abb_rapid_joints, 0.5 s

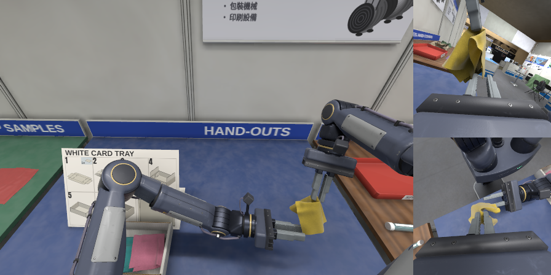R joints 15 22 10 78 -12 110 -158, 378 -301 1070, -51 21 -84, 38 93 0, 8. L joints -1 75 40 104 85 36 -150, 328 -260 970, -20 -98 7, -92 21 33, 20. Torso joints 484. Base. Camera 60 -1 1511, 80 0 -61, 0 -100 0
T_ROB_R: MoveAbsJ [14.8,21.8,9.8,78.4,-12.1,109.8,-158.4], vmax, fine, tool0;
T_ROB_R: g_MoveTo 7.6;
T_ROB_L: MoveAbsJ [-0.8,75.5,40.2,103.9,85.1,36.1,-150.0], vmax, fine, tool0;
T_ROB_L: g_MoveTo 20.3;
Set_torso [483.5];
Set_base [0.0,0.0,0.0];

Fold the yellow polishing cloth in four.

T_ROB_R: g_MoveTo 5.3;
T_ROB_L: MoveAbsJ [-1.1,75.5,40.5,103.6,85.2,35.9,-150.2], vmax, fine, tool0;
T_ROB_L: g_MoveTo 12.3;
Set_base [0.2,0.0,0.0];
